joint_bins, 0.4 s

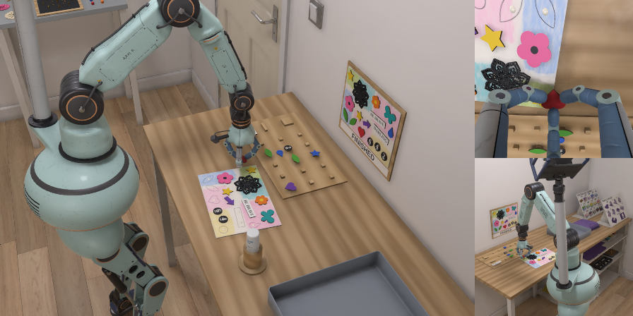R joints 26 40 114 6 22 -75, 399 -196 837, 0 0 -100, 72 69 0, 23, tips 0 -20 133, 16 9 132, -18 10 133. Torso joints 308. Base. Camera -427 -1219 1968, 47 60 -65, 78 -63 -1

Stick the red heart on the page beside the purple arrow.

124 131 123 122 131 137 15 128 128 128 128 128 128 128 128 128 128 82 104 128
